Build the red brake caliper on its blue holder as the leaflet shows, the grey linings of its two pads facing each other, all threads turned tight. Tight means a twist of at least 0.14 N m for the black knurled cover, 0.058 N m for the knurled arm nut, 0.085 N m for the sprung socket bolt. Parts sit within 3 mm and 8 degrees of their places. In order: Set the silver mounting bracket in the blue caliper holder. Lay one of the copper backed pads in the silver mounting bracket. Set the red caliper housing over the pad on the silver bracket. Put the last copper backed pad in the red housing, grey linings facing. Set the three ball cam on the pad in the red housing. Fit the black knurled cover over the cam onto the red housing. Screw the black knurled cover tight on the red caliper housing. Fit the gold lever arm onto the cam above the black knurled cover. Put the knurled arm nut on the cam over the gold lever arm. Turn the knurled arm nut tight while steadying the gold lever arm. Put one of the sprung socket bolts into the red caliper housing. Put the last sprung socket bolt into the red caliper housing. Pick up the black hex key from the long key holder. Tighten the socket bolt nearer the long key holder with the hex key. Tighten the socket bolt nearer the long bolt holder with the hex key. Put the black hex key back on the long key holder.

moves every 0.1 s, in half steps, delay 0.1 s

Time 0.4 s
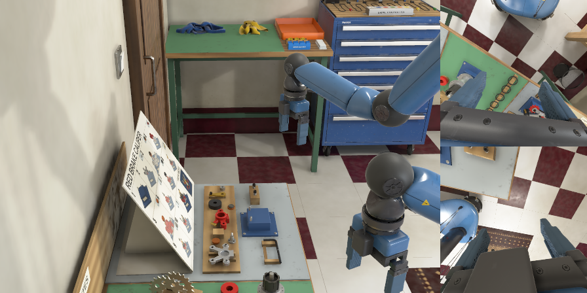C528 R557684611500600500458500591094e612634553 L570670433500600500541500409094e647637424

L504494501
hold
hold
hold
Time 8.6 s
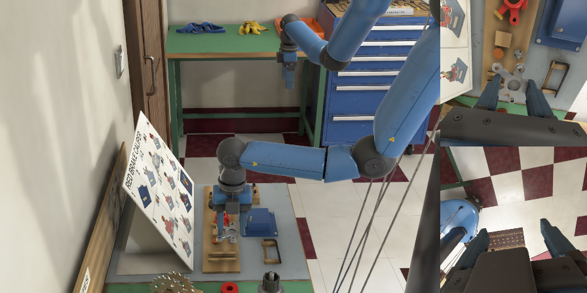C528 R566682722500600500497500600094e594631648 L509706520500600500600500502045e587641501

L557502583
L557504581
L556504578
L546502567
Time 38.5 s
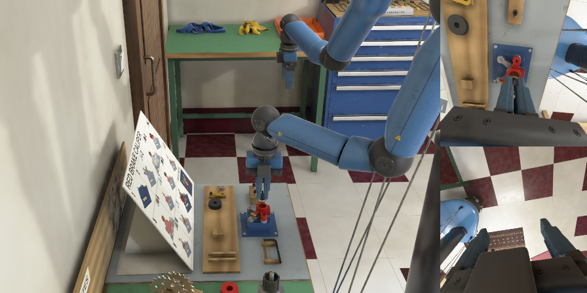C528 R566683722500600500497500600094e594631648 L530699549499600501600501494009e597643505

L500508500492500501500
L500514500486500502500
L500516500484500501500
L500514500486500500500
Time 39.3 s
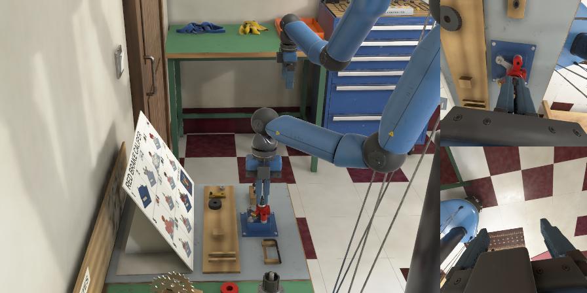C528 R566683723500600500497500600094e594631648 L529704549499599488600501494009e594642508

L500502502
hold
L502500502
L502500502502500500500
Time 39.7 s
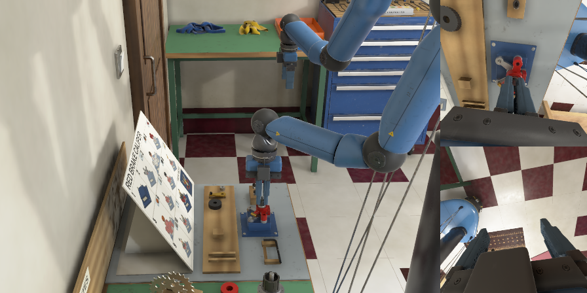C528 R566683722500600500497500600094e594631648 L529704549498599488600501494009e594642508

L500502500506500499500
L500500498513500498500
L500500498516500499500
L500500498516500501500
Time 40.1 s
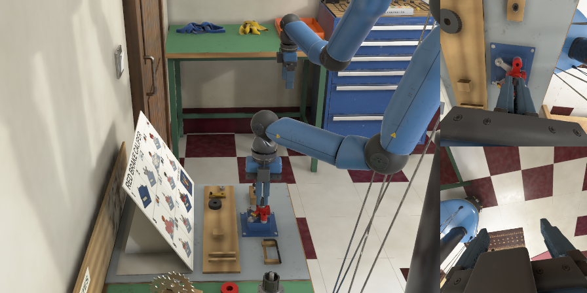C528 R566683723500600500497500600094e594631648 L530705550499600495600500494009e595642507

L500500498
L500502498
L500504500
L500506500
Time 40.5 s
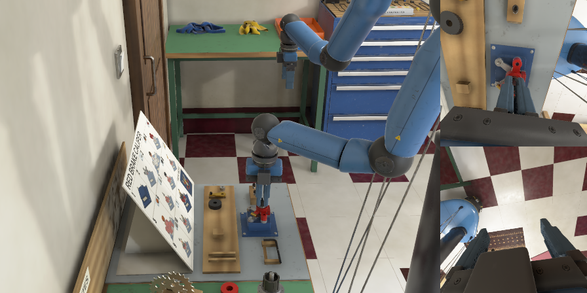C528 R566682722500600500497500600094e594631648 L530705549499600500600501494009e597643505

L500506500
L500506500
hold
hold
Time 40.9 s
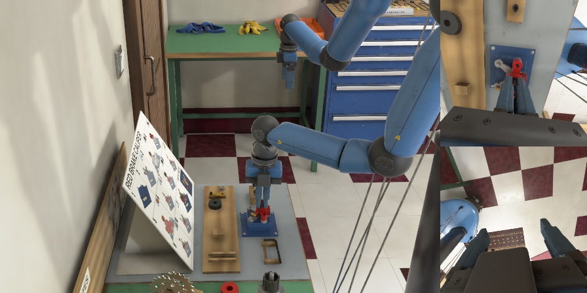C528 R566683723500600500497500600094e594631648 L530707549499600500600501494009e597643505

L500500500500500498510
hold
hold
hold
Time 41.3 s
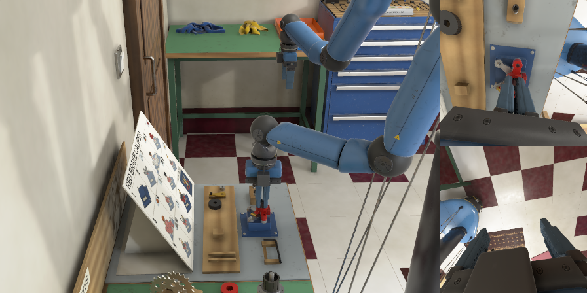C528 R566683723500600500497500600094e594631648 L529707549500600500600500494009e596643505

hold
hold
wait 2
R485506467500486500460 L501468496500502500500
R469512432500472500460 L500440486500508500500
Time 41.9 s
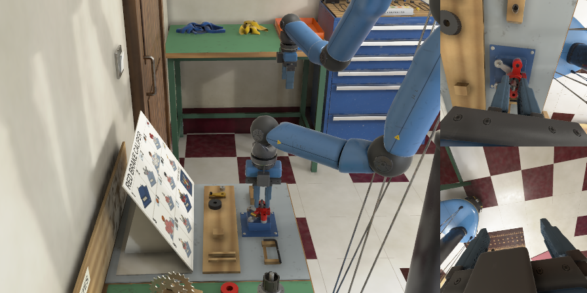C528 R566683722500600500497500600094e594631648 L529707549500600500600500494019e596643505

R462516412500466500460 L500446453500530500500
R459516406500462500460 L502466419500552500500
R458516404500462500500 L503480399500564500500
R458516404500462500500 L502486393500570500500
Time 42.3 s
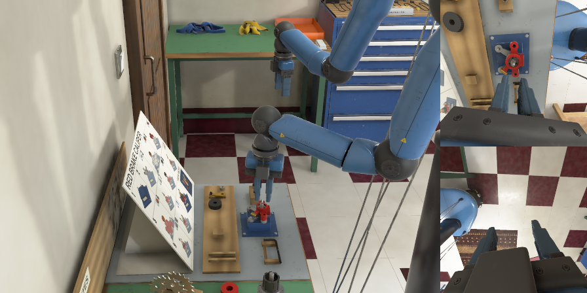C528 R558686705500600500472500596057e594638634 L530696540500600500596500472019e600644501

R458518404500460500500 L502488393498570500500
R457520406500460500500 L502488395498570500500
R457520407498462502500 L502490395498570500500
R457518406498462502500 L501490397498568500500
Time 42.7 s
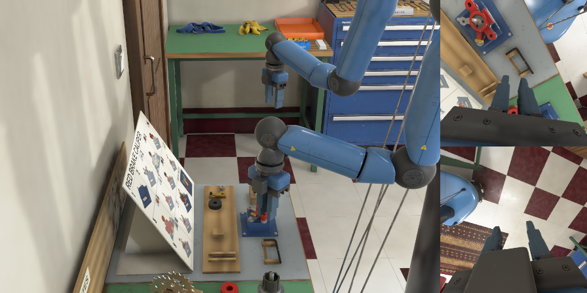C528 R549690683501600501445500583046e596642620 L530693516500600501568501427019e607645496

R458518404500460500500 L501490411498558500500
R457518406500460500500 L502494431498544500500
R457516406498462500500 L500496464498526502500
R457518406498462500500 L500498490
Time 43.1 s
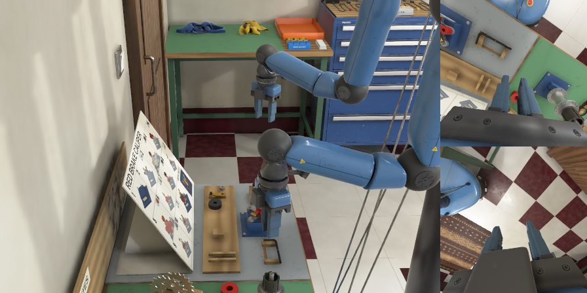C528 R539694662500600501422500563046e600644611 L530691497500600501531501405019e609645494

R457518407498462502500
R457518406498462502500
R455518405500460502500 L500500500
R455518405500460500500
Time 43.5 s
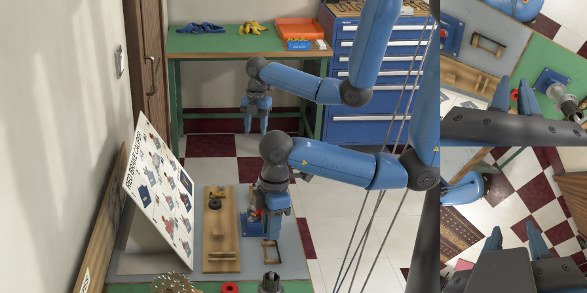C528 R529698641500600500407500537046e601645606 L530691496500600500527500404019e609645494

R458518404498462500500
R455518405498462502500
R455516405498462502500
R455516405500462500500
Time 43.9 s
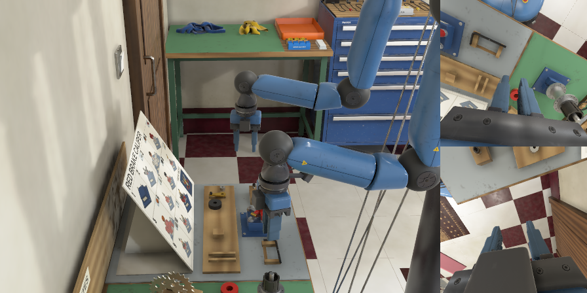C528 R520702620500600501400500508046e598644604 L530691495500600500527500404019e609645494

R455518405500462500500
R455518405498460502500
R455516405498460500500
R455516405498462500500
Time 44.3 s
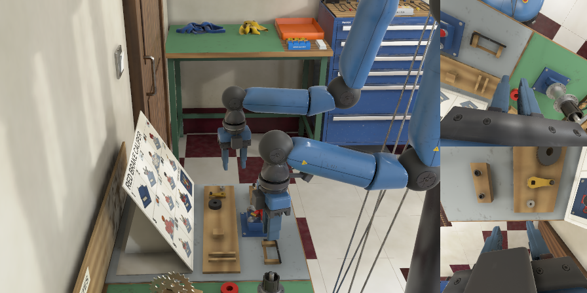C528 R510706598500600501403500477046e590643601 L530691495500600500527500404019e609645494

R455516405498462502500
R459516410500464502500
R464512423500468500500
R473508443498476500500
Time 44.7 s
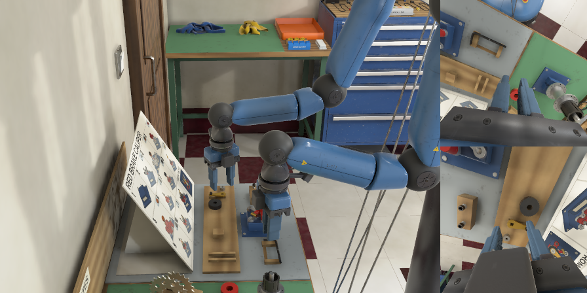C528 R501710577500600501413500450046e578639594 L530691495500600500527500404019e609645494

R485504469498488502500
hold
R500500500
R502500502500500500500
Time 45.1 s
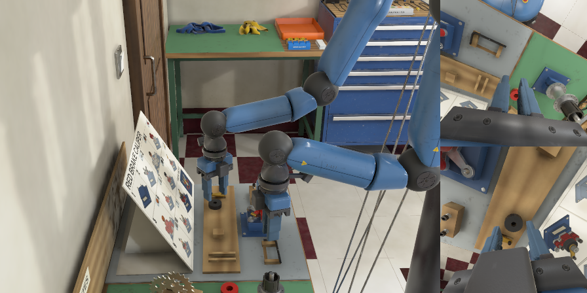C528 R497712569500600500420500440046e572636591 L530691495500600500527500404019e609645494

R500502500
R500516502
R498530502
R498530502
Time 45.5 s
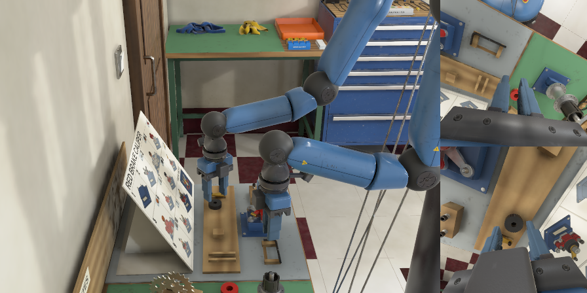C528 R497713570500600500420500440046e572636591 L530691495500600500527500404019e609645494

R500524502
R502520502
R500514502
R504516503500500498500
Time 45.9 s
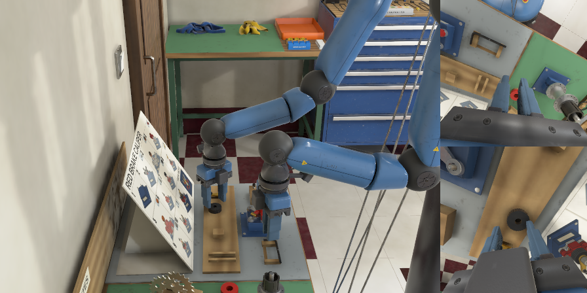C528 R496718570499600500420499440045e570635590 L530691495499600500527500404019e609645494

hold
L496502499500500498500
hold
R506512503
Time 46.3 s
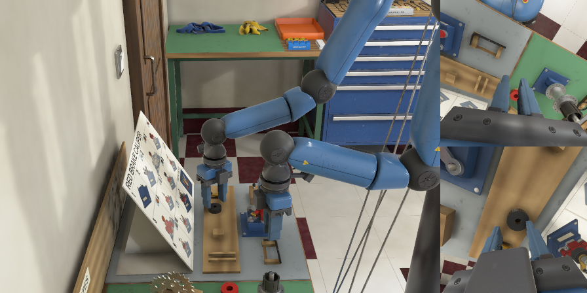C528 R496718570499600499420498440045e569635591 L531691495500600500527500404019e609645494

R506496503
R504478503
R500464500
R502466500
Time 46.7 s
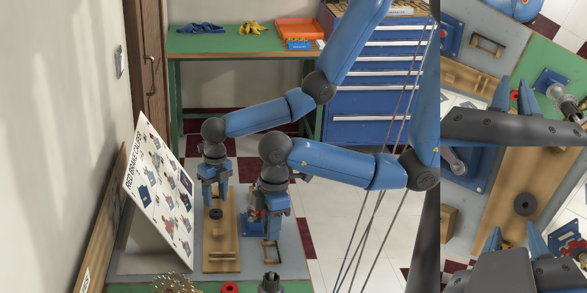C528 R496716570500600500420500440046e571636591 L530691495500600500527500404019e609645494

R502480500
hold
hold
hold
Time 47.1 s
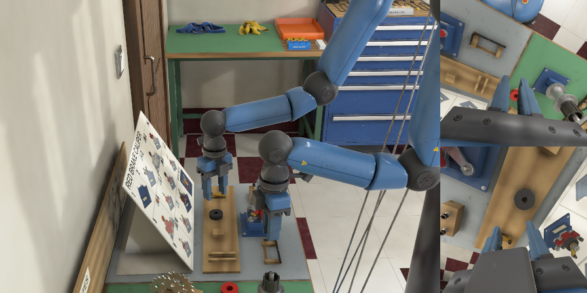C528 R497712570500600500420500440046e572636591 L530691495500600500527500404019e609645494

hold
hold
R503498472500492500500
R503498444500486500500
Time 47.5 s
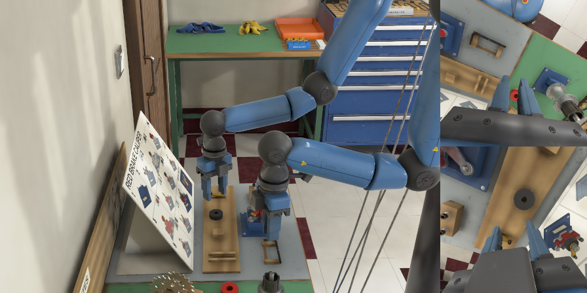C528 R496712570500600500420500440046e572636591 L530691495500600500527500404019e609645494

R504498440500488500500 L500500500
R504500450500490500500
R501500470
hold
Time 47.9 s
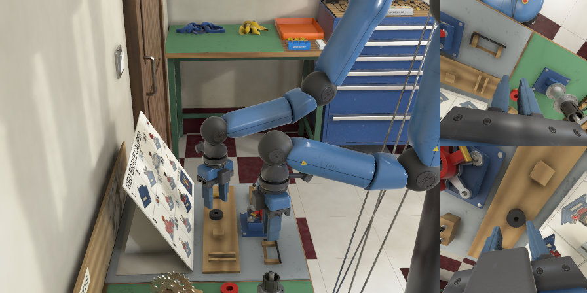C528 R497712558500600500426500433046e570634586 L530691495500600500527500404019e609645494

hold
hold
hold
R500516500500498500500
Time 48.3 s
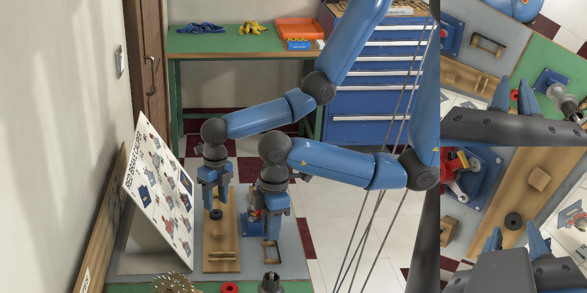C528 R497712557500600500426500433046e569634586 L530691495500600500527500404019e609645494

R502532500
R502532500
R500526500
R500518500
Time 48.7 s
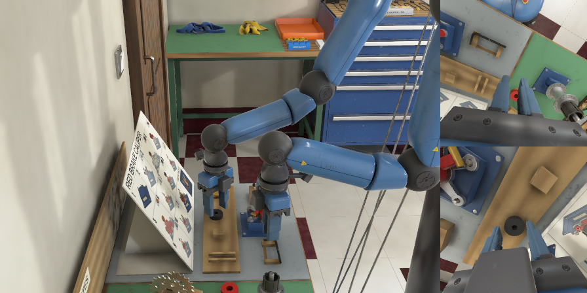C528 R497717557500600500427500432046e568633585 L530691495500600500527500404019e609645494

R500512500
R502506500
R500502500
hold
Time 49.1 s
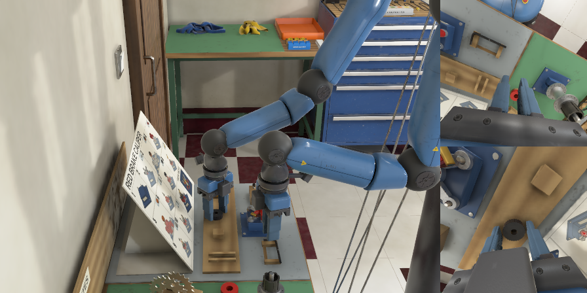C528 R497720557500600500427500432046e566632584 L530691495500600500527500404019e609645494

hold
R502500500500500500460
R502500500500500500460
R500500500500500500460
R500498500
